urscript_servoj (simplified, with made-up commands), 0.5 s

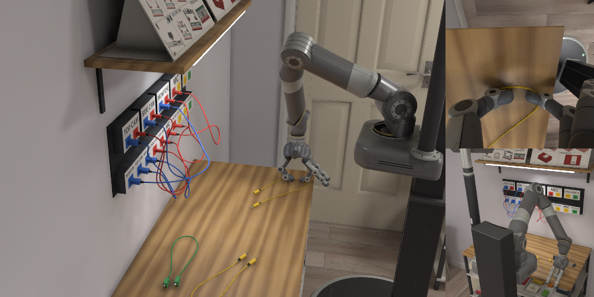R joints -21 59 -41 128 -86 -45 -79, 406 -98 785, -7 8 -99, -100 -7 6, 20, tips 0 -23 158, 30 122 159, 0 20 160, -30 125 157. Torso joints 826. Base. Camera -7 1846 1852, 32 -85 -42, -93 -36 1
servoj([-0.3700, 1.0263, -0.7092, 2.2332, -1.5016, -0.7785, -1.3712])
rq_move(222)
set_thumb([0.000, -0.023, 0.158])
set_index([0.030, 0.122, 0.159])
set_middle([0.000, 0.020, 0.160])
set_ring([-0.030, 0.125, 0.157])
set_torso([0.826])
set_base([0.000, 0.000, 0.0000])

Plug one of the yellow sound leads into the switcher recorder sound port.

servoj([-0.4782, 0.9344, -0.7456, 2.2650, -1.5993, -0.7868, -1.1611])
rq_move(214)
set_thumb([0.000, -0.024, 0.158])
set_index([0.030, 0.125, 0.156])
set_middle([0.000, 0.023, 0.160])
set_base([0.000, 0.000, -0.0001])
